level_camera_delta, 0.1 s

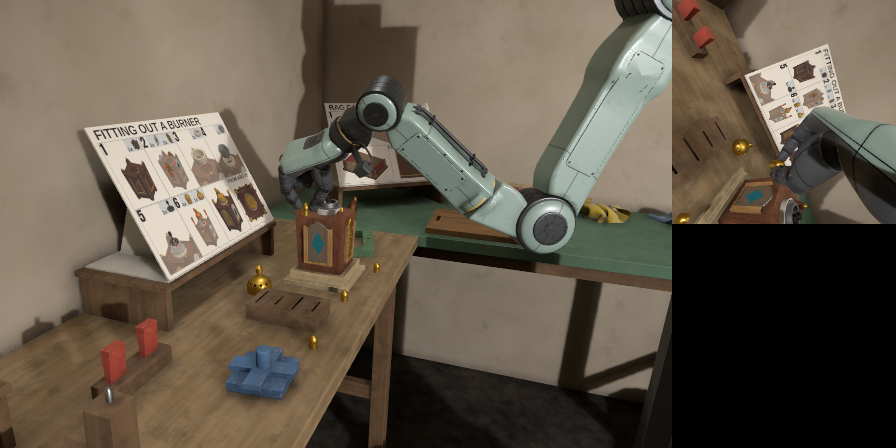R -53 241 912, -1 86 51, -99 -9 14, 2, tips 20 41 148, 21 70 150, 9 54 76, -13 52 67. Base. Camera 455, 1 30 96, 100 -2 0

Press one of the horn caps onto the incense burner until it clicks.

R498495511500501500498t502514496i502487495m500499501r500500500
